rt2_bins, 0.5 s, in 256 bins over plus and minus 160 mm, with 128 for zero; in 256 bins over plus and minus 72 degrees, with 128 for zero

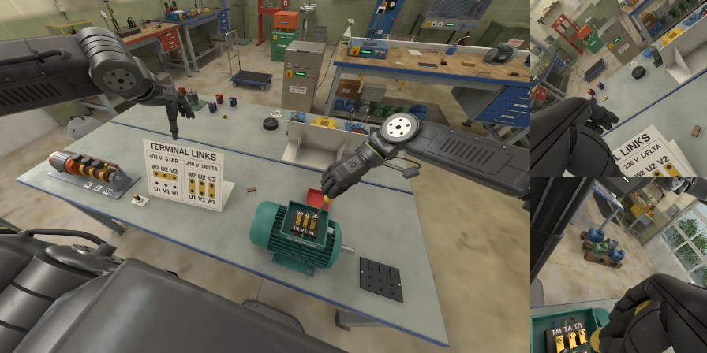R 452 -63 401, -1 9 -100, -64 76 8, 21, tips 13 21 104, 18 53 105, 4 57 105, -11 50 102, -23 52 92. L 444 370 527, 0 0 -100, -98 -21 0, 81, tips 13 10 103, 18 -89 104, 3 -90 105, -11 -90 102, -24 -88 86. Base. Camera 127 27 802, 61 21 -77, 33 -94 0

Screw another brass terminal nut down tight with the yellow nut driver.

0 127 131 123 127 132 94 237 128 128 128 128 128 128 128 128 128 128 128 128 128 128 128 128 128 128 128 128 128 0 128 128 128 128 128 128 128 128 128 128 128 128 128 128 128 128 128 128
